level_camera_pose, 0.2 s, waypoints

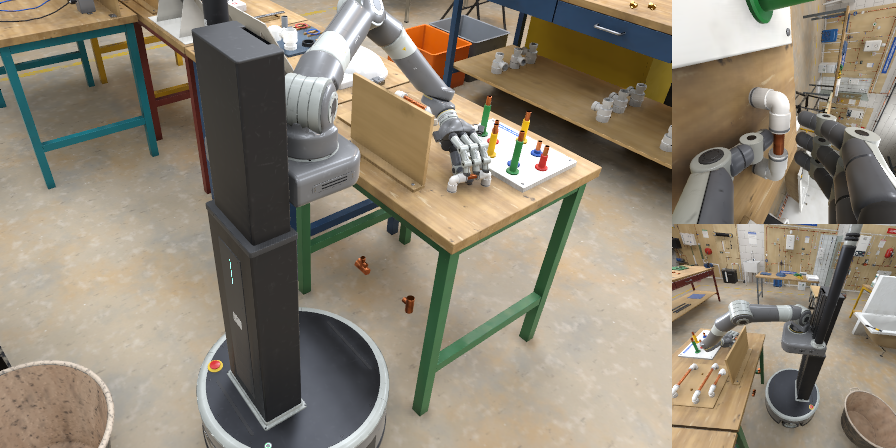R 406 888 1385, 29 44 -85, 14 -90 -42, 29, tips 0 -26 176, 30 26 178, 0 26 178, -30 27 178. Base. Camera 936, 1 62 79, 100 -2 0
R601722596529544415514410458029t500500500i500500500m500500500r500500500 B500500500

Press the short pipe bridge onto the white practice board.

R601722596529544415513410458032t500497500m500501500
